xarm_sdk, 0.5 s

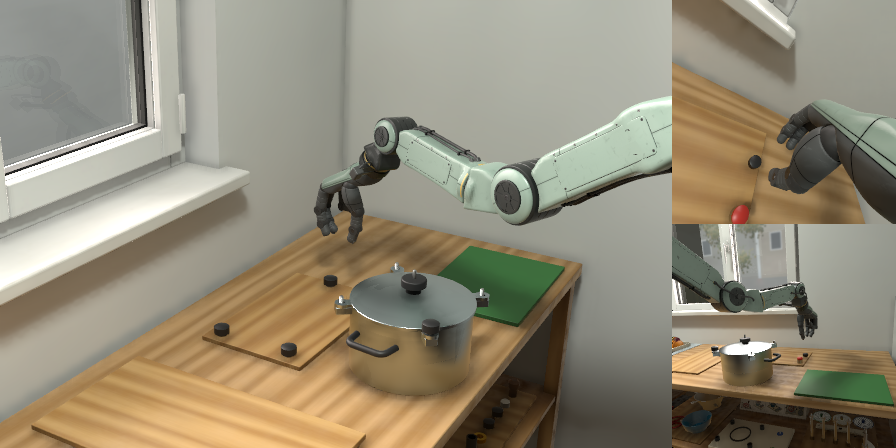R 867 -52 916, 0 0 -100, 100 4 0, 44, tips 19 24 148, 31 88 150, 8 88 150, -13 48 79. Base. Camera -448 1210 1662, 67 -64 -37, -68 -73 2
arm.set_servo_cartesian([866.9, -51.6, 916.0, -179.9, -0.1, 92.2])
arm.set_gripper_position(327)
arm.move_thumb(19.1, 24.3, 148.5)
arm.move_index(30.6, 87.6, 150.2)
arm.move_middle(7.9, 87.9, 149.9)
arm.move_ring(-13.3, 48.3, 79.5)
base.move(0.0, 0.0, 0.0)

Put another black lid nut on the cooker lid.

arm.set_servo_cartesian([866.7, -51.6, 874.4, -179.9, -0.1, 92.2])
arm.set_gripper_position(324)
arm.move_thumb(18.5, 24.5, 148.7)
arm.move_index(30.8, 87.9, 149.8)
arm.move_middle(7.3, 88.6, 150.2)
arm.move_ring(-13.3, 48.6, 78.8)
base.move(0.1, 0.0, 0.0)
